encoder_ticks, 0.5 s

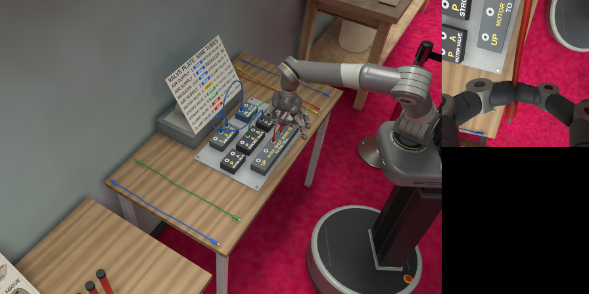R joints -54 37 -76 105 13 81 141, 558 -32 1163, -1 -5 -100, -96 30 0, 0, tips 0 -12 158, 30 94 176, 0 7 160, -30 94 177. Torso joints 862. Base. Camera 745 1179 2344, 4 -67 -74, -100 -6 0
1436,2474,1188,3243,2193,2970,3653,0,0,-12,158,30,94,176,0,7,160,-30,94,177,862,0,0,2048

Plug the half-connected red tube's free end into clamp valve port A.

1537,2348,1223,3252,2075,2918,3342,0,0,2,149,30,94,176,0,-14,145,-30,94,176,862,0,0,2048
